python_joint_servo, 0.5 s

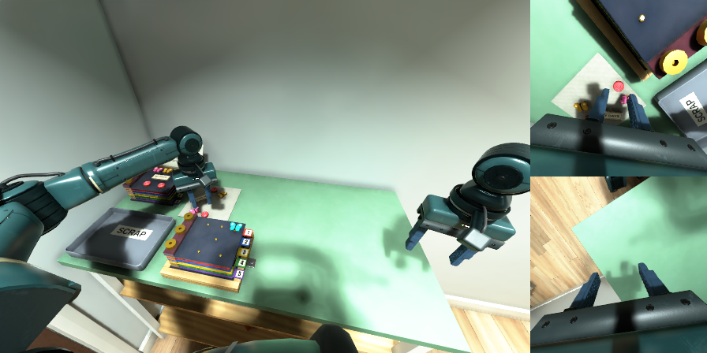R joints 100 55 -102 110 94 -84 64, 434 -240 938, 1 0 -100, 16 99 0, 68. L joints 61 56 -61 92 75 -95 72, 482 339 871, -2 0 -100, -65 76 1, 34. Torso joints 370. Base. Camera 112 25 1311, 76 22 -61, 28 -96 0
right.servo_j([1.749, 0.956, -1.787, 1.921, 1.637, -1.468, 1.115])
right.gripper.move(0.068)
left.servo_j([1.059, 0.977, -1.063, 1.599, 1.304, -1.661, 1.248])
left.gripper.move(0.034)
torso.move(0.370)
base.move(0.000, 0.000, 0.000)

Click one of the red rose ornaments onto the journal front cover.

left.servo_j([1.041, 0.972, -1.062, 1.581, 1.292, -1.642, 1.304])
